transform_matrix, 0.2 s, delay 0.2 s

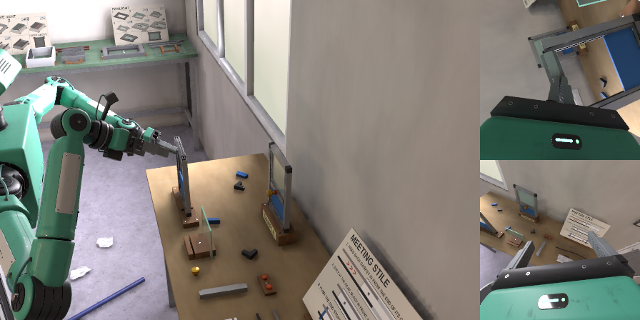R 472 -368 635, 83 17 -54, 41 -84 36, 110. L 604 275 279, 83 -49 -28, -1 49 -87, 4. Base. Camera 390 -1506 1253, 23 84 -50, 96 -27 -1
right matrix: 0.387 0.408 0.827 0.472 0.517 -0.839 0.171 -0.368 0.763 0.361 -0.536 0.635; gripper: 0.110
left matrix: -0.564 -0.009 0.826 0.604 -0.723 0.487 -0.489 0.275 -0.398 -0.873 -0.281 0.279; gripper: 0.004
base: 0.000 0.000 0.000

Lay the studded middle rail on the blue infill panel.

right matrix: 0.387 0.408 0.827 0.472 0.517 -0.839 0.172 -0.368 0.764 0.361 -0.535 0.635
left matrix: -0.558 0.005 0.830 0.604 -0.720 0.494 -0.487 0.275 -0.412 -0.870 -0.272 0.237; gripper: 0.000
